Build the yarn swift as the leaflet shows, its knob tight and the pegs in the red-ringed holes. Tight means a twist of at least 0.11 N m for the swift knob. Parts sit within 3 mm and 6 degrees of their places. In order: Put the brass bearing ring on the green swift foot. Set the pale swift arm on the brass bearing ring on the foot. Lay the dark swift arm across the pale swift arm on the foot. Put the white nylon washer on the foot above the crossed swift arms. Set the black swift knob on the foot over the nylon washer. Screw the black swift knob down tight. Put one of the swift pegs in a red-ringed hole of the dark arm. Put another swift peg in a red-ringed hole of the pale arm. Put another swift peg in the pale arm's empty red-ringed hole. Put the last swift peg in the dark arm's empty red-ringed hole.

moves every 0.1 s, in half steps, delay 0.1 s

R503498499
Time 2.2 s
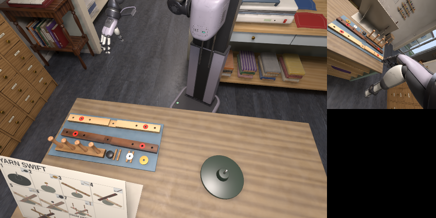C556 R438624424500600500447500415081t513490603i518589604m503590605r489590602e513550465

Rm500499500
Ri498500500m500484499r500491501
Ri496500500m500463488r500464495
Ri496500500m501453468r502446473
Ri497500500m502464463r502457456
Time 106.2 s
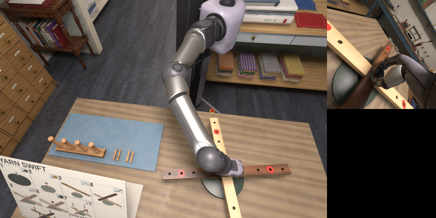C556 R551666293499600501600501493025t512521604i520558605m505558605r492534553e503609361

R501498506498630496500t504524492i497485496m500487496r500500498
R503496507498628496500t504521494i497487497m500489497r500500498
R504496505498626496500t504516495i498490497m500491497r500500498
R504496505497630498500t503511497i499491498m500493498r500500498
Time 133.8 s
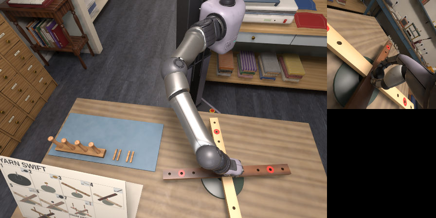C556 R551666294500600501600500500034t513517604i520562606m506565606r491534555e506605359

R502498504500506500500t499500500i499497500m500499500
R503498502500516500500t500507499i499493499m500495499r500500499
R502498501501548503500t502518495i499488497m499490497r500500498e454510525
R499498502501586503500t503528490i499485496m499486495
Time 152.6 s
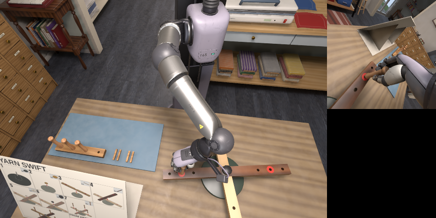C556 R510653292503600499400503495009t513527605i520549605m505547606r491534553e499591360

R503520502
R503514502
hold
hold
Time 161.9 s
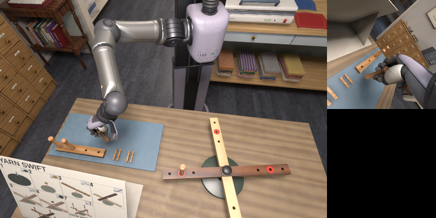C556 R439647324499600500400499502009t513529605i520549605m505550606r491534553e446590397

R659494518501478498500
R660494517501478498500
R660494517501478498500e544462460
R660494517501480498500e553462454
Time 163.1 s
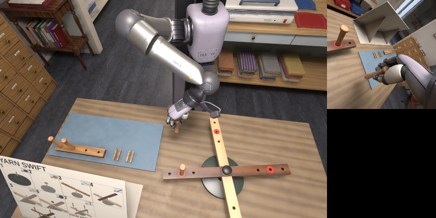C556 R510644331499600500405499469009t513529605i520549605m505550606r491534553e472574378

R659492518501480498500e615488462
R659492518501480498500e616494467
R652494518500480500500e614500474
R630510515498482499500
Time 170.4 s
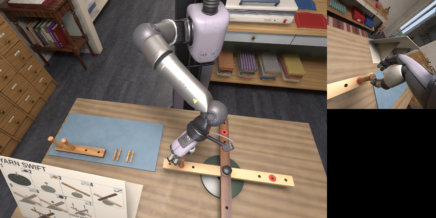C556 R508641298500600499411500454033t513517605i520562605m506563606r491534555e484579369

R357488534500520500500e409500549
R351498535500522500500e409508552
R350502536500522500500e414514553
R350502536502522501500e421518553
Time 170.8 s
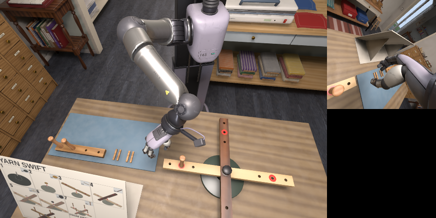C556 R488638302500600500407500462033t513517605i520562605m506563606r491534555e471578376

R349502533502520501500e425522553
R349504533502520501500e431526552
R349504533499522502500e436530551
R348504535499522502500e442532550
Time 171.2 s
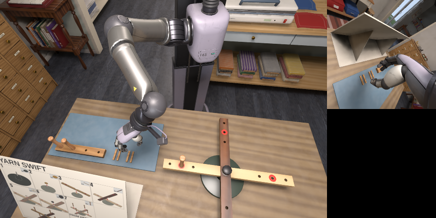C556 R465638307500600500404501473033t513517605i520562605m506563606r491534555e459581384

R348502535499522502500e449532547
R348502535500522500500e455532542
R350502536500522500500e462532535
R351504535500522500500e469530528
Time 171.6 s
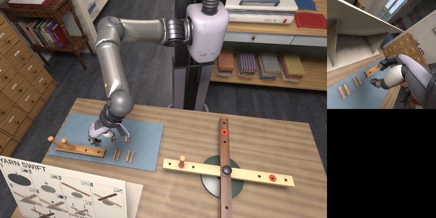C556 R441639312500600500401500484033t513517605i520562605m506563606r491534555e451586391

R348504535501520503500e477528520
R349502533501520503500e483526510
R348504535501520503500
R354512534499522502500
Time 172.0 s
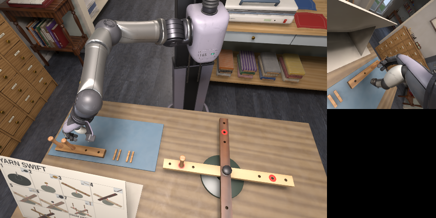C556 R418640317501600500400501495033t513517605i520562605m506563606r491534555e447590395

R362522532499520502500
R391542525499516502500
R424558519501510503500
R459562511501506503500
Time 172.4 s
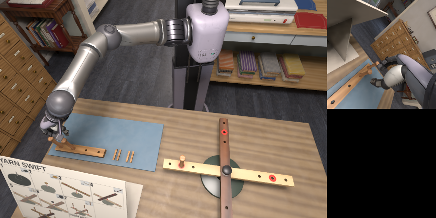C556 R397643322501600500400501506033t513517605i520562605m506563606r491534555e447594393

R482552505
R493534503
hold
hold
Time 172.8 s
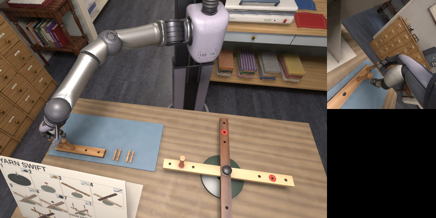C556 R391651323500600500400500508033t513517605i520562605m506563606r491534555e447597390

hold
R503498502
hold
hold
R503516502
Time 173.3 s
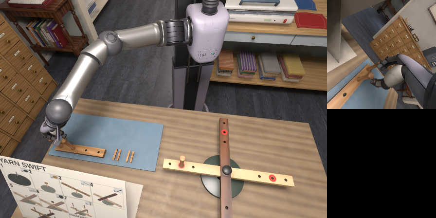C556 R391652323500600500400500508033t513517605i520562605m506563606r491534555e447598390

R503534502498500499500
R505552503
R503560502
R503562502
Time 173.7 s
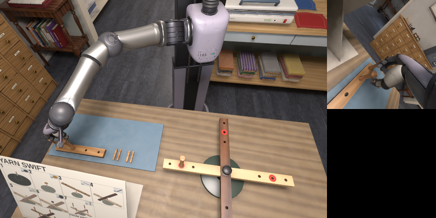C556 R391657323500600500400500508033t513517605i520562605m506563606r491534555e447599390

R503560502
R503550502
R502538501
R502524501500500500500
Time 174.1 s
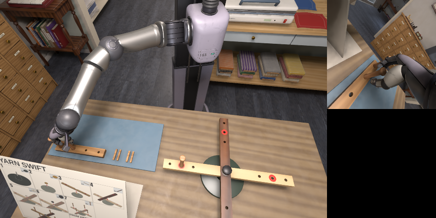C556 R391667323500600500400500508033t513517605i520562605m506563606r491534555e447602389

hold
hold
Rt500505500i500495500m500495500
Rt500506500m500494500
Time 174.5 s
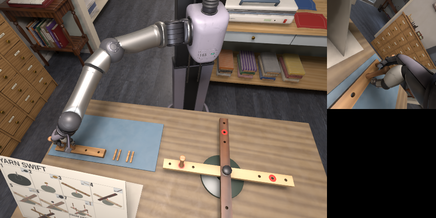C556 R391669323500600500400500508033t513517605i520562605m506562606r491534555e448603388

Rt500506500i500494500m500494500
Rt500505500i500494500m500494500
Rt500504500i500494500m500494500
Rt500504500i500494500m500494500
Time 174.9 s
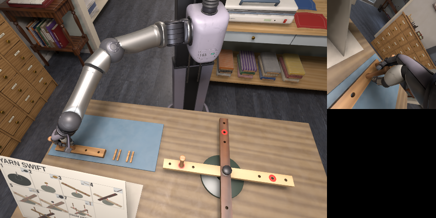C556 R391669323500600500400500508018t513524605i520554606m506555606r491534555e448603387

Rt500505500i500494500m500494500
Rt500505500i500494500m500494500
Rt500505500i500494500m500494500
Rt500503499i499498499m500498499
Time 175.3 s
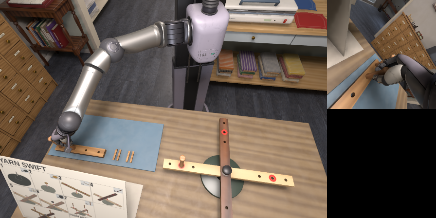C556 R391669323500600500400500508009t513527605i521548606m506549606r491534555e448603387

Rr500500499
hold
hold
Rr500500499
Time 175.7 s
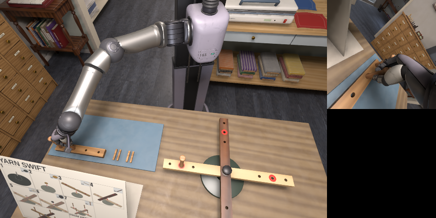C556 R391669323500600500400500508009t513527605i520548605m506549606r491534554e448603388

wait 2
R502476501e494500508
R502454501
R503426502
R509408501500498500500
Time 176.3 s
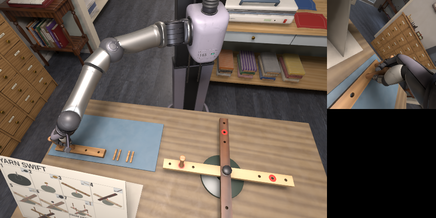C556 R391667323500600500400500508009t513527605i520548605m506549606r491534554e447603388

R537402503500490500500
R571408502500480500500
R609430503500470500500
R635456504500462500500e465506573
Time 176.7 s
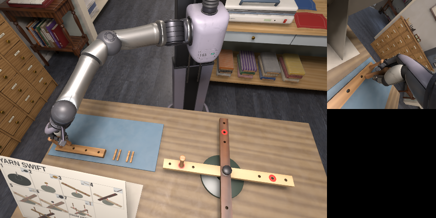C556 R395653323500600500400500505009t513527605i520548605m506549606r491534554e445598394

R652474504500456500500
R660484502500454500500
R663488502500452500500e482532534
R665488503500452500500e489524519
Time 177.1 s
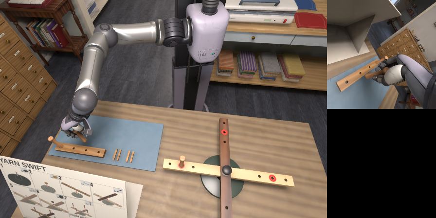C556 R416648324500600500401500484009t513527605i520548605m506549606r491534554e440599404

R665490503500452500500e496512507
R663490502500454500500e502494497
R662490503501454498500
R663492502501454498500
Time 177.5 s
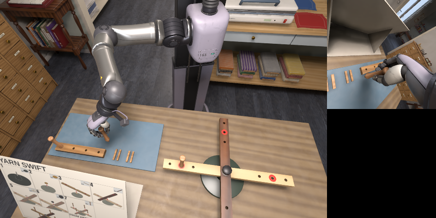C556 R440646324500600499408499460009t513527605i520548605m506549606r491534554e439601406

R664492504501452498500
R665492503501452498500
R663494502501452498500
R663494499501452498500
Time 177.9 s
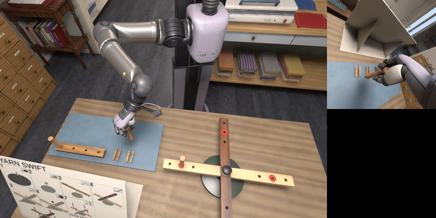C556 R467645324500600499423499437009t513527605i520548605m506549606r491534554e443592401

R663494494501452498500e554442442
R662494489501452498500e564438437
R663494484501452498500
R663494477501450498500
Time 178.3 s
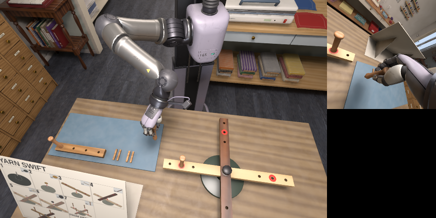C556 R488644323500600500438499421009t513527605i520548605m506549606r491534554e450585394

R662494472501450498500
R661494466501450498500
R659496460499450497500e594480433
R658496455498450499500e595492434
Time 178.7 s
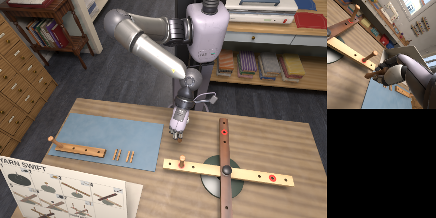C556 R512643319499600500460500408009t513527605i520548605m506549606r491534554e463576384

R656496448498450499500e596502437
R653496444498450499500e597510438
R652496439499450497500e601518440
R651498438499450497500e601526443
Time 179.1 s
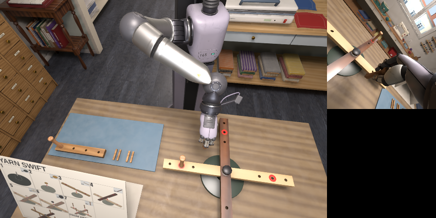C556 R535642312499600500485500401009t513527605i520548605m506549606r491534554e477575374

R650498435499450497500e604536447
R650498435498450499500e608544450
R650496435498452499500e614554456
R650496435498452499500e621566461
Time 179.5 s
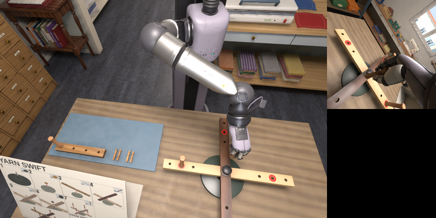C556 R557642302500600500511500401009t513527605i520548605m506549606r491534554e493580366

R649496434498452499500
R642500437498452499500
R622514447498458499500
R596530458498468499500
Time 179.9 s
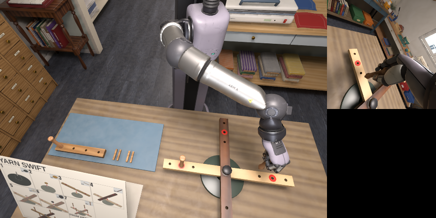C556 R579641292499600500535501406009t513527605i520548605m506549606r491534554e512590361

R561542474499480497500
R533542486
R513530495
R503516499498498499500
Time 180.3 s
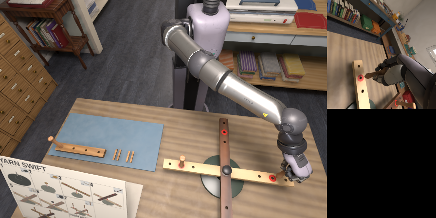C556 R592647287500600501548501412009t513527605i520548605m506549606r491534554e528601361

hold
hold
hold
hold
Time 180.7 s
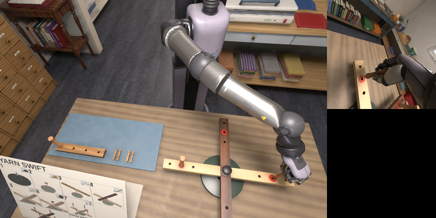C556 R592649286500600500549500413009t513527605i520548605m506549606r491534554e529603361

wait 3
R501504506501500503500
R500512507502500504500
R502518508504500505500
R500522507504500505500
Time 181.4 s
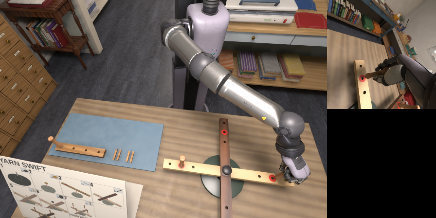C556 R592650287499600501549501413009t513527605i520548605m506549606r491534554e529603361

R500524507
R499524504
R499524504
R501522503
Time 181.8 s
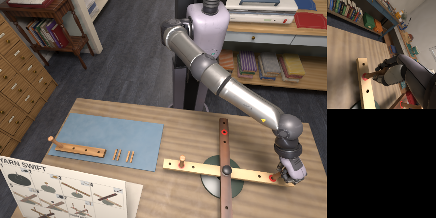C556 R592654287497600502549503413009t513527605i520548605m506549606r491534554e530605361

hold
R501508503
hold
hold
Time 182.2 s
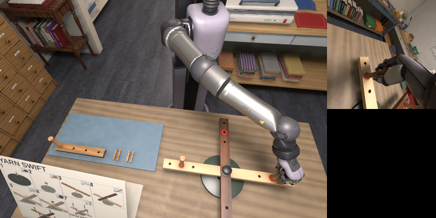C556 R592656287497600502549503413009t513527605i520548605m506549606r491534554e530606361

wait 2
Rt500502500i500499500
Rt500499500i500499500m500499500
Rt500498500i500502500m500502500
Rt500497500i500503500m500503500
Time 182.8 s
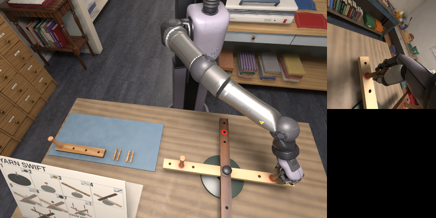C556 R592656287497600502549503413009t513526605i520548606m506549606r491534554e530606361

Rt500496500i500505500m500505500
Rt500493500i500509500m500509500
Rt500492500i500511500m500511500r500500501
hold
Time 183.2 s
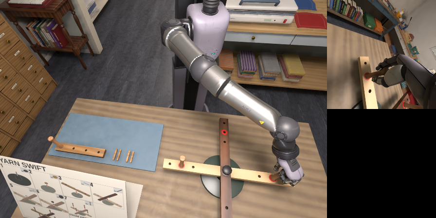C556 R592656287497600502549503413019t513522605i520553606m506554606r491534554e530606361

Rr500500502
hold
hold
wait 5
R501472503498500499500
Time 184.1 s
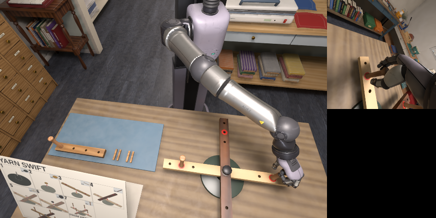C556 R592656287497600502549503413034t513516605i520562606m506562606r491534556e530606361

R499442502
R493404503497502498500
R479386505496506495500e462438499
R443400512496514495500e415426493
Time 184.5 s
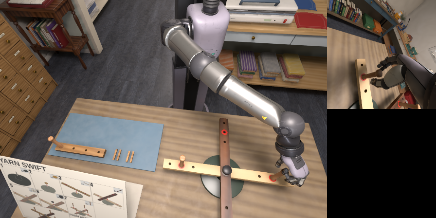C556 R591648287498600501548502413034t513516605i520562606m506562606r491534556e529602361

R402432520498522496500e375422493
R368466527498530499500e353426500
R351486532500534500500e352432511
R347496534500536500500e360444521
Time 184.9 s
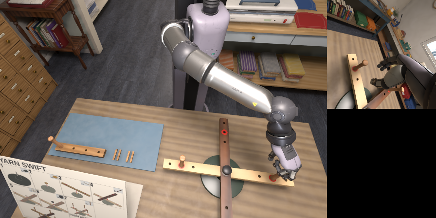C556 R575638290500600499536499407034t513516605i520562606m506562606r491534556e508588361

R347500534500536500500e369454530
R348500532503536499500e377464535
R346502531503536499500e384474540
R346502531502536501500e389480546
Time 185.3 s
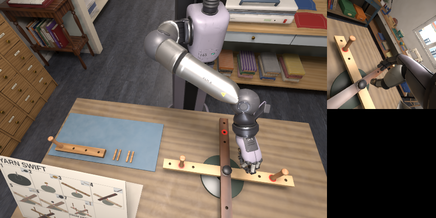C556 R554637294500600499520499402034t513516605i520562606m506562606r491534556e493583364

R346502531502538501500e394486549
R348500532500536500500e398492554
R348500532500536500500e401500557
R349502531500536500500e405508559
